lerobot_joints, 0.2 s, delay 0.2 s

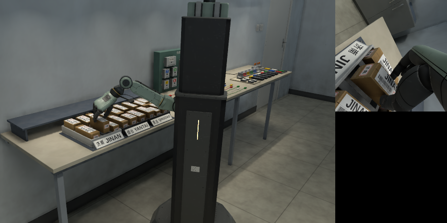R joints -105 13 106 9 -75 -53, -98 571 39, 24 41 -88, -87 50 -1, 25, tips 20 26 149, 20 85 150, 8 54 75, -13 51 67. Torso joints 673. Base. Camera -1602 -93 666, 93 17 -34, 19 -98 3
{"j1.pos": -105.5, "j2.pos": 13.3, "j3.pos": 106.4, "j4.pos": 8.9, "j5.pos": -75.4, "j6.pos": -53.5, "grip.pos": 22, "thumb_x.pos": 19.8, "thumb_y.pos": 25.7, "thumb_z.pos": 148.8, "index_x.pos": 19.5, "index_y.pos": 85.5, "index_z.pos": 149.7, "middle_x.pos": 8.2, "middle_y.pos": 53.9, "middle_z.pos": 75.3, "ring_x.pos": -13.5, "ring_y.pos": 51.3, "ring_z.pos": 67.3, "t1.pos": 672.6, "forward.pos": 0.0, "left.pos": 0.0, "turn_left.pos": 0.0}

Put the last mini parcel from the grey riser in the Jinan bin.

{"j1.pos": -105.7, "j2.pos": 12.2, "j3.pos": 104.9, "j4.pos": 9.0, "j5.pos": -73.0, "j6.pos": -53.5, "grip.pos": 8, "thumb_x.pos": 20.6, "thumb_y.pos": 35.3, "thumb_z.pos": 146.6, "index_x.pos": 20.7, "index_y.pos": 75.5, "index_z.pos": 147.8, "middle_x.pos": 8.2, "middle_y.pos": 53.1, "middle_z.pos": 76.0, "ring_x.pos": -13.4, "ring_y.pos": 50.5, "ring_z.pos": 67.8, "t1.pos": 672.6, "forward.pos": 0.0, "left.pos": 0.0, "turn_left.pos": 0.0}
